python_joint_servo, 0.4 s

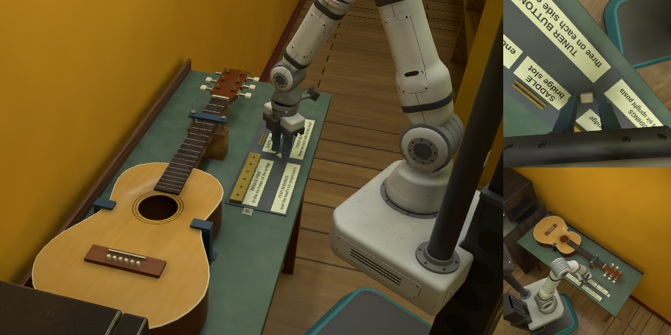R joints -9 21 135 0 24 111, 420 59 26, 0 0 -100, -98 19 0, 29. Torso joints 429. Base. Camera -342 1083 940, 51 -61 -61, -74 -67 5
arm.servo_j([-0.165, 0.375, 2.353, -0.006, 0.416, 1.931])
arm.gripper.move(0.029)
torso.move(0.429)
base.move(0.000, 0.000, 0.000)

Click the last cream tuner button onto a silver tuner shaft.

arm.servo_j([-0.165, 0.408, 2.356, -0.006, 0.379, 1.929])
